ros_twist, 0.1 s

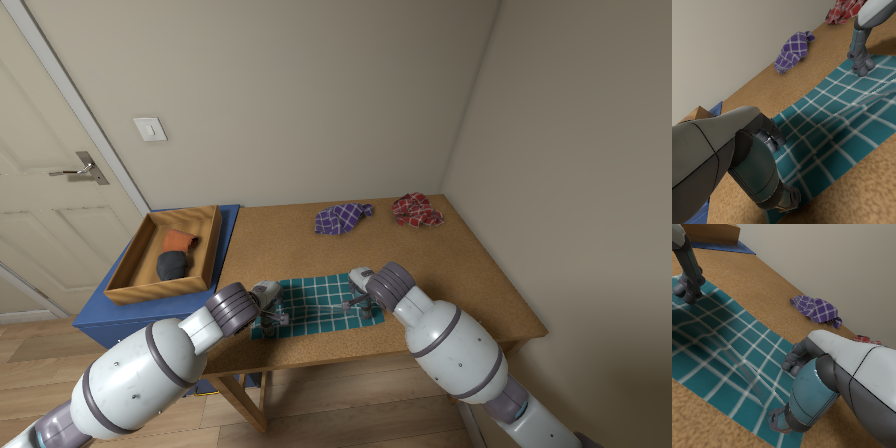R 578 -125 822, -3 -1 -100, 99 12 -3, 72, tips 21 14 153, 30 107 155, 6 106 154. L 559 135 821, -2 0 -100, -99 11 2, 75, tips 21 -12 153, 30 -109 154, 5 -105 154. Base. Head -6 41. Camera 164 -8 1507, 75 -8 -66, -10 -99 0

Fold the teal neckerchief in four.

right_twist: {linear: {x: -0.011, y: 0.002, z: 0.003}, angular: {x: 0.00, y: 0.00, z: 0.00}}
right_gripper: {position: 0.080}
right_thumb: {thumb_x: 0.000, thumb_y: -0.010, thumb_z: 0.000}
right_index: {index_x: 0.000, index_y: 0.009, index_z: 0.000}
right_middle: {middle_x: 0.000, middle_y: 0.014, middle_z: -0.001}
left_twist: {linear: {x: -0.012, y: 0.001, z: 0.000}, angular: {x: 0.00, y: 0.00, z: 0.00}}
left_gripper: {position: 0.081}
left_thumb: {thumb_x: 0.000, thumb_y: 0.010, thumb_z: 0.000}
left_index: {index_x: 0.000, index_y: 0.000, index_z: 0.000}
left_middle: {middle_x: 0.005, middle_y: -0.015, middle_z: 0.000}
cmd_vel: {linear: {x: 0.000, y: 0.000}, angular: {z: 0.00}}
head: {pan: 0.00, tilt: 0.00}
